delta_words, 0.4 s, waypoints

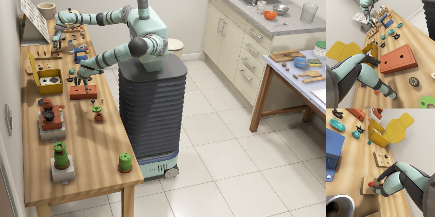R -618 1101 2107, 0 100 0, -35 0 -94, 8, tips 13 24 104, 14 51 104, 5 36 62. L -363 1059 1597, 1 100 0, 64 0 -77, 81, tips 13 10 103, 18 -89 104, 3 -90 105. Base. Camera 1164, 4 59 81, 100 -7 0

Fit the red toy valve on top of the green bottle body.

R near 1 tipaway 1 open 5t500498500i499505501m500500500 L near 1 tipaway 0 B500499500
